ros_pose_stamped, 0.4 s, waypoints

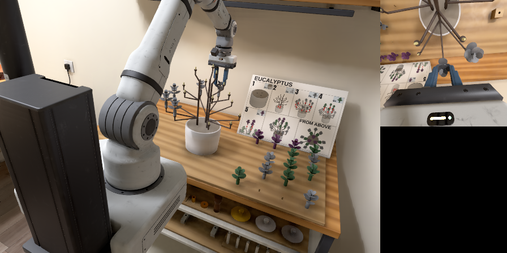R 663 -16 1114, -1 0 -100, 0 100 0, 29. Base. Camera -368 -353 1466, 80 36 -48, 44 -90 5
pose: {position: {x: 0.6631, y: -0.0163, z: 1.1137}, orientation: {x: 0.000, y: -1.000, z: 0.000, w: 0.005}}
gripper: {position: 0.0290}
base: {forward: 0.0000, left: 0.0000, turn_left: 0.000}

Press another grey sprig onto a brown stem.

pose: {position: {x: 0.6610, y: -0.0183, z: 1.1400}, orientation: {x: 0.002, y: -1.000, z: 0.000, w: 0.004}}
base: {forward: 0.0001, left: 0.0000, turn_left: 0.000}
